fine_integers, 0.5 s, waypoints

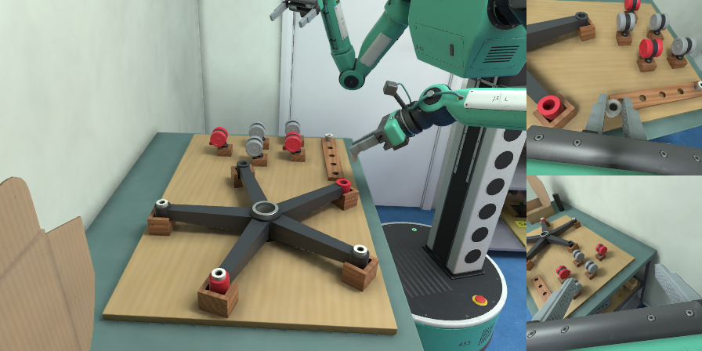R 487 -300 343, 75 49 -46, 57 -82 6, 110. L 453 215 123, 63 -47 -62, -59 -81 1, 21. Base. Camera 883 1048 537, -20 -85 -48, -97 23 1
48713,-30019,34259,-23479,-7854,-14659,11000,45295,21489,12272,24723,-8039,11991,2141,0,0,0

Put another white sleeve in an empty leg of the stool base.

48689,-30048,34304,-23482,-7890,-14725,11000,46055,28294,13472,24969,-7583,12089,48,-24,5,-3
